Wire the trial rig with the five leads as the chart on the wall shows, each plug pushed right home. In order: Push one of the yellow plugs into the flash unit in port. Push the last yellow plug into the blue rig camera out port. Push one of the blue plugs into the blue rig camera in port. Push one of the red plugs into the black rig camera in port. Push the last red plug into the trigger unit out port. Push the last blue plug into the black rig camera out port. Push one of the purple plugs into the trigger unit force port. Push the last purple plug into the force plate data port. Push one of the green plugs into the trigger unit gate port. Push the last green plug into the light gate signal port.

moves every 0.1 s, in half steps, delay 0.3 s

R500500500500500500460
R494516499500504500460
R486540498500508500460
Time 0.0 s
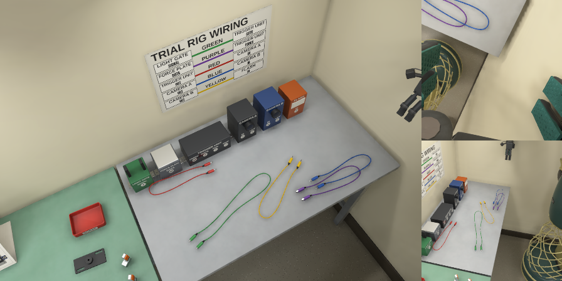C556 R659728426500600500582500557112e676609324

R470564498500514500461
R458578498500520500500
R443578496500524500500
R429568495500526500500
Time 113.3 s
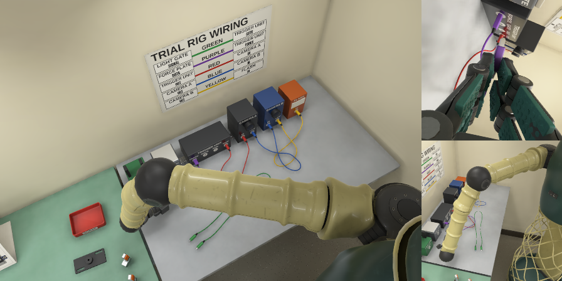C556 R446798392572523566514403518008e459679337

R498516507e503528498
R498504501503500500500
hold
hold
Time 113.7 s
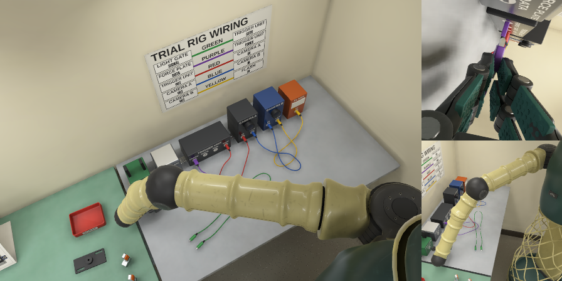C556 R443804395577520560518402510008e460691340

R501500502
hold
hold
R500500500
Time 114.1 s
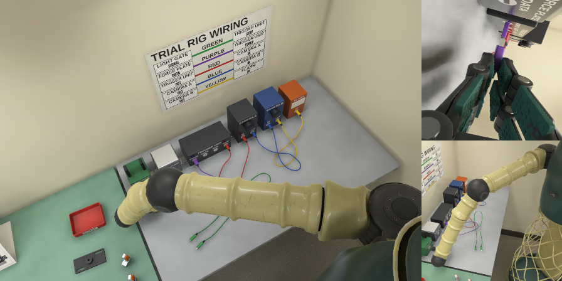C556 R443804395577520560518402509008e460691339

hold
hold
hold
R492502509502500496500
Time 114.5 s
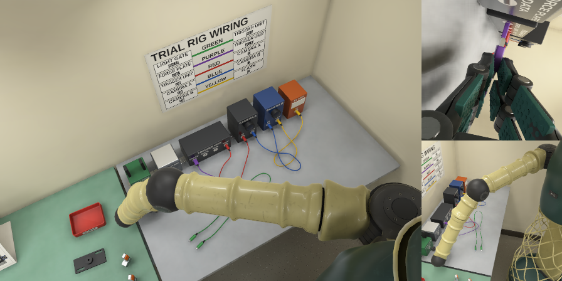C556 R443804395577520560518402509008e460692339

R482506519505502491500
R482508522506502488500
R483508521506502488500
R488504517
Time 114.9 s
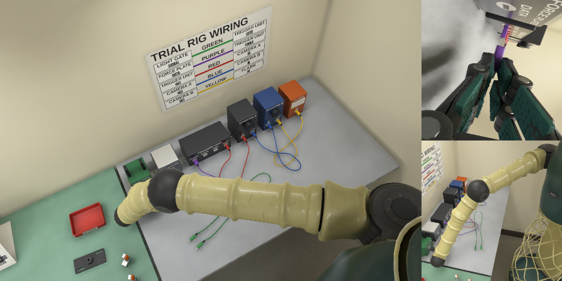C556 R441804397578517560515401508008e462697340

R496502514
R497500510502498499500
R498500507
R499500506
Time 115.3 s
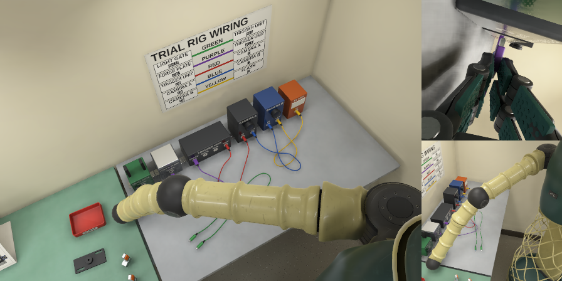C556 R439806401580511559510401505008e464706342

R499500506
R499500506503500498500
R497500505503500495500
R497500505
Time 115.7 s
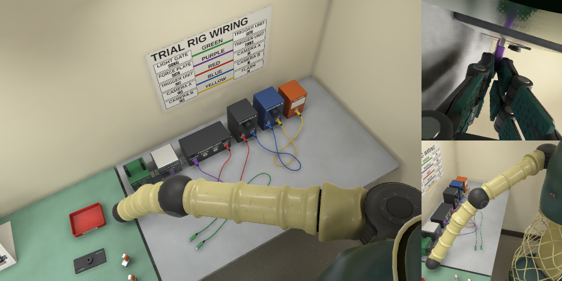C556 R438806403580510560509401505008e465708342

hold
hold
R496500508
R494500515
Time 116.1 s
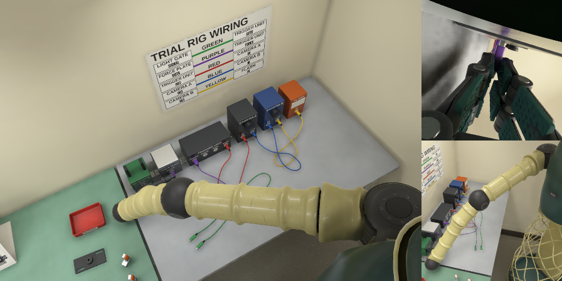C556 R438806403580507559507400503008e466711342

R492500519
R492500519
R495500517
R496500514
hold
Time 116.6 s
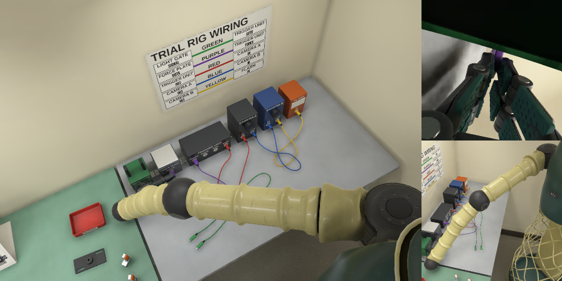C556 R437806404581507559507400503008e467713343

hold
R499500506
R503500500
R504500499
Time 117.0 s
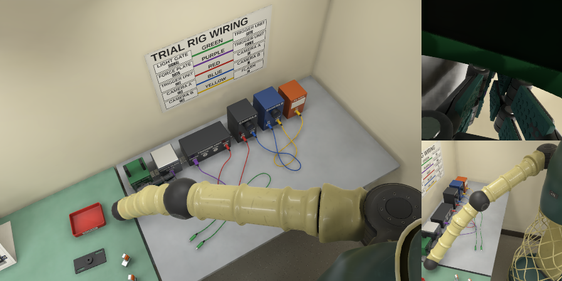C556 R437806404581507559507400503008e467714343

hold
hold
R500500503
R496500508500502497500
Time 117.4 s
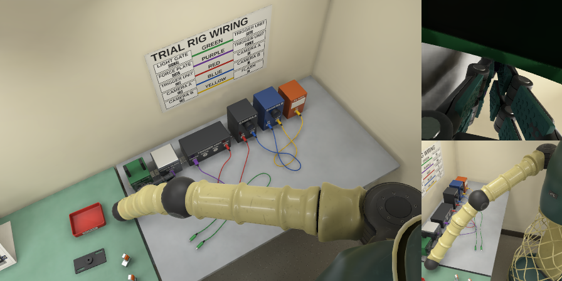C556 R437806404580507560507400503008e466711343

R494500512
R495500517502498499500
R494500518
hold
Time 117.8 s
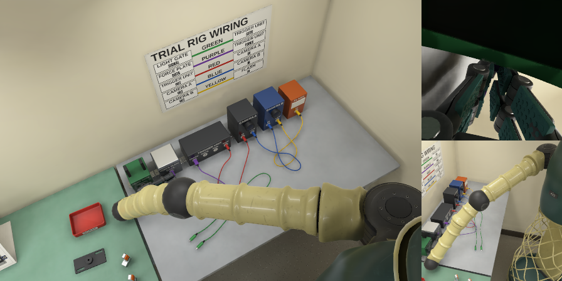C556 R437806404580506559506400503008e467714343

hold
R498500507
R503500500
R503498498
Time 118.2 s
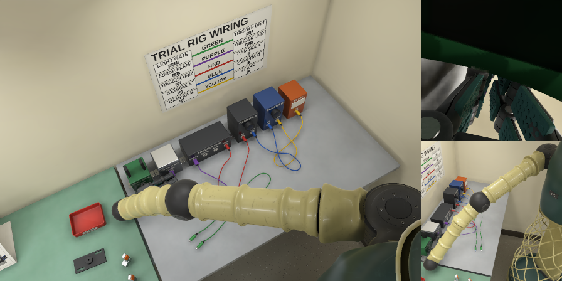C556 R437806404581505558505400502008e468716343

hold
hold
R500500503
R496500508
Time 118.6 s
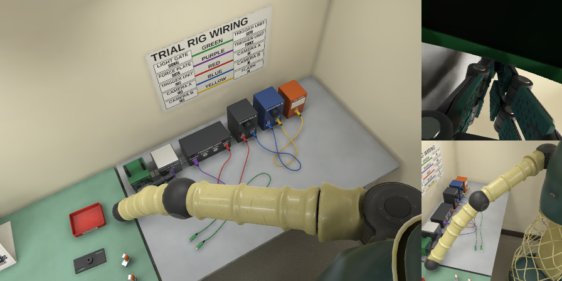C556 R437806404580506560505400503008e466713343

R496500514502500499500
R494500518
hold
hold
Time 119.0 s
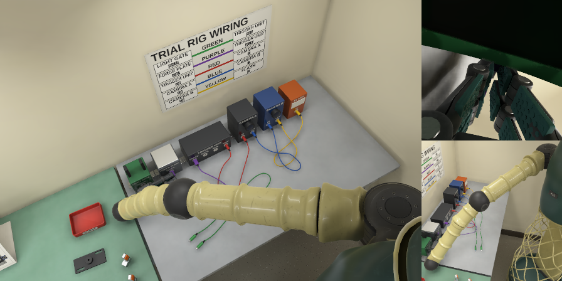C556 R437806404580505559505400502008e467714343

R498500507500496500500
R502500499e491484489
R503500498
hold
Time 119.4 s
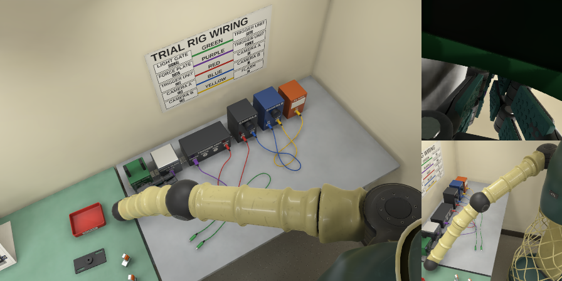C556 R437806404581505559504400502008e468716343

hold
R500500503
R496500508
R494500515500500497500
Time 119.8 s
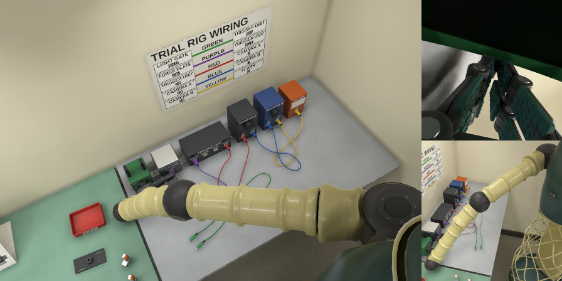C556 R437806404580504560504400502008e467714342

R492500519
hold
hold
R498500507
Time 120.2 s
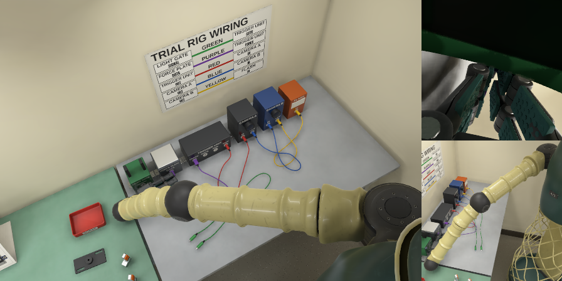C556 R437806404581503559503400501008e468718342

R502500499
R503500498
hold
hold
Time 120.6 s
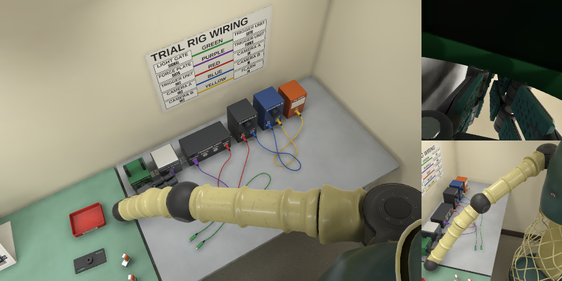C556 R437806404580503559503400501008e467716342

R502500499500502500514
R502500499500502500509
hold
hold
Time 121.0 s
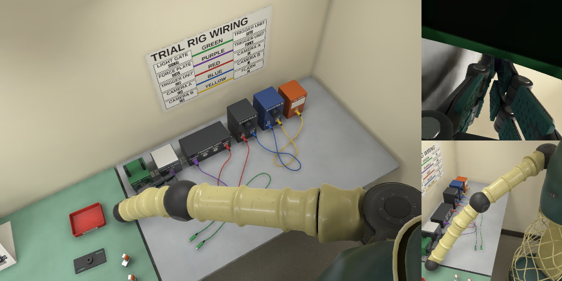C556 R437806404580503560503400501008e467715342

R498498497498500501500
R489494483495500509500
R481486469490498516515
R487470462482490512500
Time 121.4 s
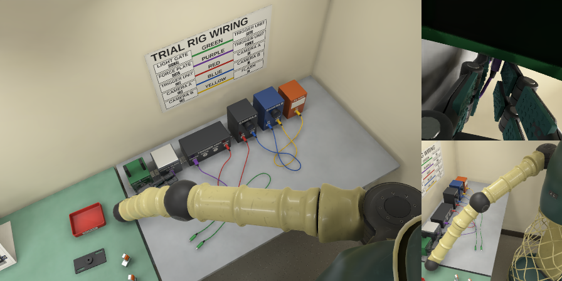C556 R437806404580503560503400502017e467715342

R502460460475484507500e466364476
R514458463473480504500
R520464464471478502500
R522472467473478501500
